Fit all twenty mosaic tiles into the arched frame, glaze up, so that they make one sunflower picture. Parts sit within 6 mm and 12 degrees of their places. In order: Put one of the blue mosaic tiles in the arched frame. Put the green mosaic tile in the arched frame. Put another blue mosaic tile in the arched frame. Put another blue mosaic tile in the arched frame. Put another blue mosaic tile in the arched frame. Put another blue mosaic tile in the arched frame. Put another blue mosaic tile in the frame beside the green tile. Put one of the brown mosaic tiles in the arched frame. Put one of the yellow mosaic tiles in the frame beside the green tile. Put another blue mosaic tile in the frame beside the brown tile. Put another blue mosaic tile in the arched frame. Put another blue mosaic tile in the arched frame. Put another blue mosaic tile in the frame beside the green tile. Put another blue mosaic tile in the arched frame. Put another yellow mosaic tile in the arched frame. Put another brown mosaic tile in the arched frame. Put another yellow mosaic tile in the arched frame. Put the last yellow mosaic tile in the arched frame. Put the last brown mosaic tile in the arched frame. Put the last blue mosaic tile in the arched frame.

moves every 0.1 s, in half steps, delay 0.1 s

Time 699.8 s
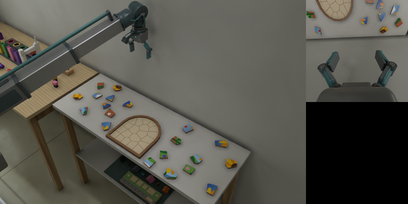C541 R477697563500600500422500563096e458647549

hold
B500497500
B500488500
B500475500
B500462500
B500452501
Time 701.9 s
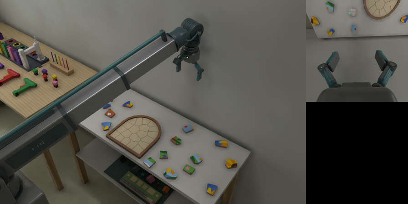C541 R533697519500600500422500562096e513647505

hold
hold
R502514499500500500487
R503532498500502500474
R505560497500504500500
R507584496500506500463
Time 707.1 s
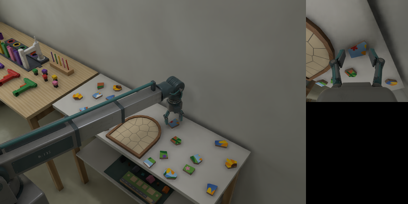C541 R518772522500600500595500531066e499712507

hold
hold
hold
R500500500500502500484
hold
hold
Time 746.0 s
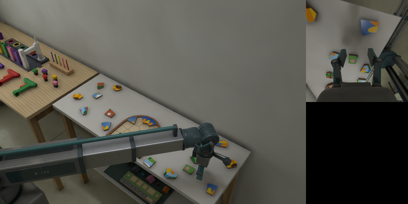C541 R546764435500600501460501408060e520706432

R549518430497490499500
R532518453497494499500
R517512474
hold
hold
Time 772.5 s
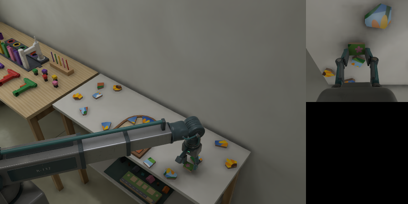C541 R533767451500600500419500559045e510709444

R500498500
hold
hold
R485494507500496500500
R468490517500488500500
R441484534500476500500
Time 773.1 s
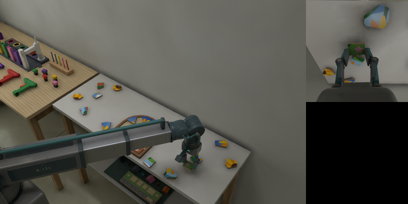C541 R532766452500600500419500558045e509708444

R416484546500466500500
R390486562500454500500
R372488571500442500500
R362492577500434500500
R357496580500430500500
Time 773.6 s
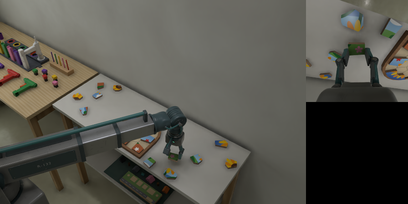C541 R513763463500600500406500533045e493706452

R357498580501428502500
R355500581501428502500
R357500580501428502500
R355500581501428502500
R357500580501428502500
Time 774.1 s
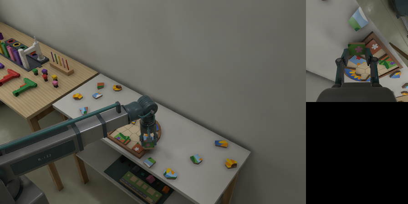C541 R484763480500600500401500483045e466705465

R357500580501428502500
R357504580500432500500
R358508579500436500500
R372512571500446500500
R393514558501456502500
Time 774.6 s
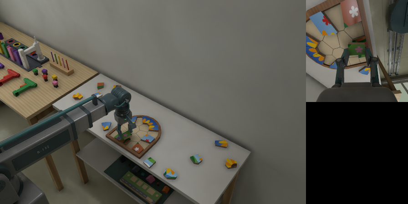C541 R456764497501600500421500439045e440706478

R423516542501468502500
R449516528501478502500
R473512517
R488508507
hold
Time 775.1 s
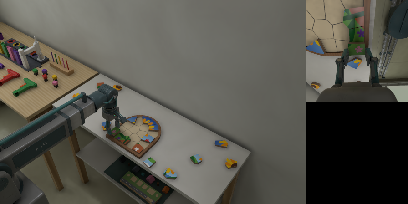C541 R442767504500600500434500425045e427708485

hold
R500500500
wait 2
R500502500
R500508500
R500514500
R500518500
R500518500
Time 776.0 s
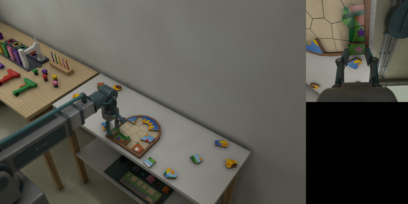C541 R442768504500600500434500425045e427709485

R500514500
R500510500
R500504500500500500510
R500502500500500500505
hold
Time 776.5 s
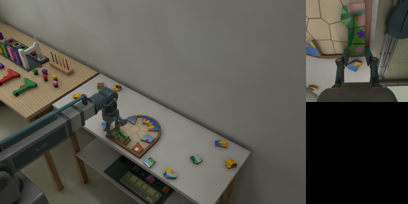C541 R442771504500600500434500425045e427712485

hold
hold
hold
R500488500
R498478501500498500506
R489468509500492500500
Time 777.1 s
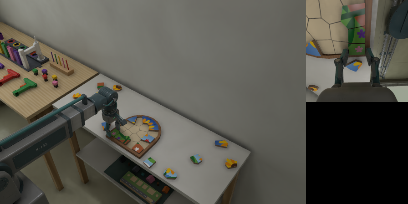C541 R442770504500600500434500425050e427711485

R476466522500484500512
R453468542500472500500
R434474561500460500510
R412482582500444500500
R395490594500432500500
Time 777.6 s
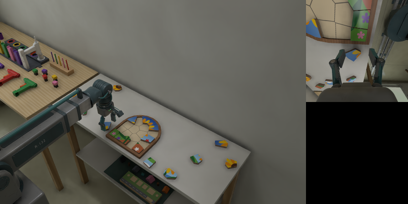C541 R434764511500600500448500415067e422706490

R386496602500424500500
R382498607501422502500
R382500607501424502500
R384502605501426502500
R395510594501436502500
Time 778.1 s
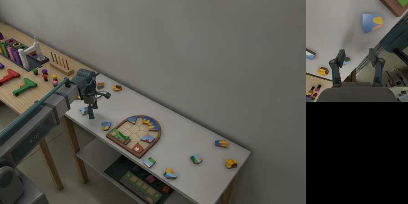C541 R412763533500600500498500400067e404705508

R412516579501446502500
R438524556501462502500
R459524537500474500500
R477520521
hold
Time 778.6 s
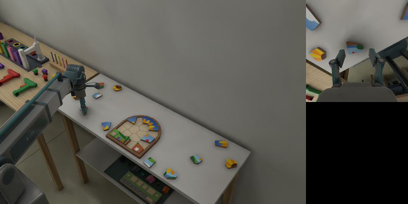C541 R397767546500600500529500404067e391708522

hold
hold
hold
R502514499
R501528497
R499536498
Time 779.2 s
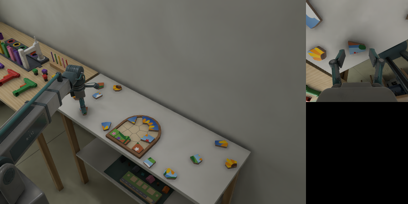C541 R397769547500600500531500405067e390709523

R499532498
R500520500
R500512500
hold
hold
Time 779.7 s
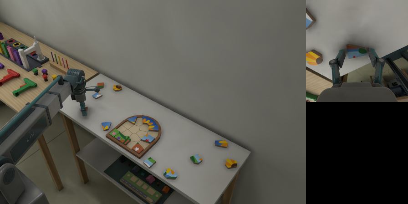C541 R396774547500600500531500405067e390714523

R500500500500500500483
hold
hold
hold
hold
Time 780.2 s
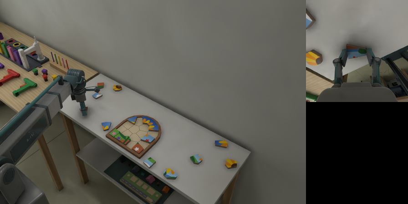C541 R396774547500600500531500405054e390714523

hold
R500498500500500500496
R500490500
R500480500
R500468500
R500460500
R500466500
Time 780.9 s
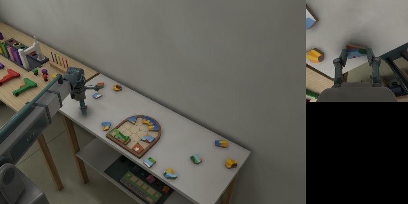C541 R396770547500600500531500405053e390712523

hold
hold
hold
hold
R513494490500510500500
R528488481500524500500
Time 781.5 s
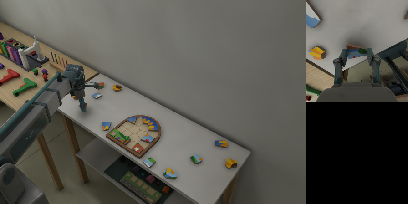C541 R396767547500600500531500405053e390709523

R554484462500546500500
R576484447500566500500
R600486430500586500500
R616488418500600500500
R625490410500610500500
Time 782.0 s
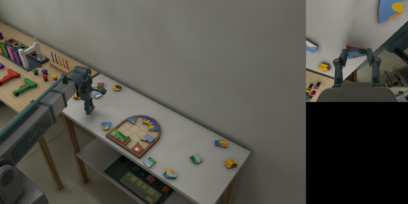C541 R410764537500600500491500400053e399706516

R631494407500614500500
R631498407499616498500
R632500406499616498500
R632500406499616498500
R632500406499616498500
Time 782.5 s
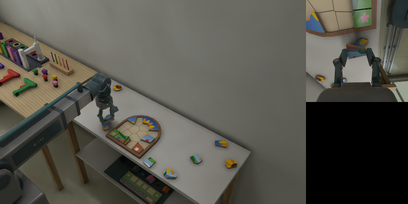C541 R436763518500600500422500437053e420705499

R631500407499616498500
R632502409497616499500
R632504409498616501500
R630508410500612500500
R616512418499600498500
